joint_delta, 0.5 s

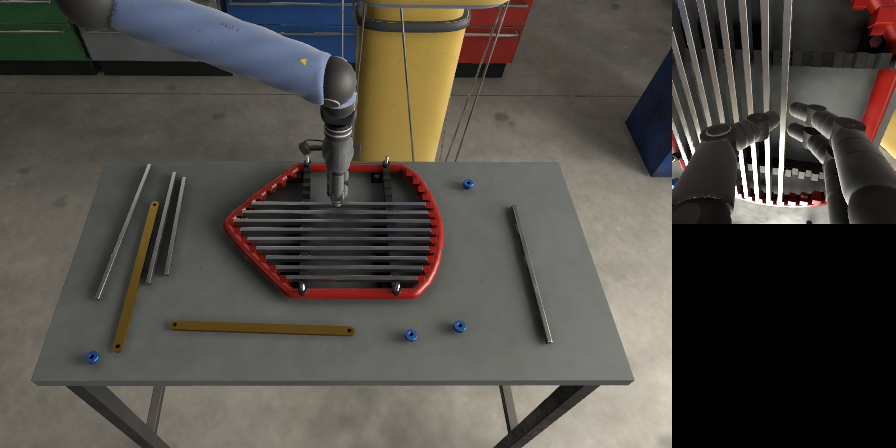R joints 76 47 -116 131 -65 -39 -11, 477 -223 914, 14 0 -99, -99 1 -14, 11, tips 0 -17 176, 15 16 178, -15 16 178. Torso joints 928. Base. Camera 1266 -231 1881, -59 1 -81, -1 100 1

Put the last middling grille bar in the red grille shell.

R521612504484512552555501t500500500i500500500m500501500
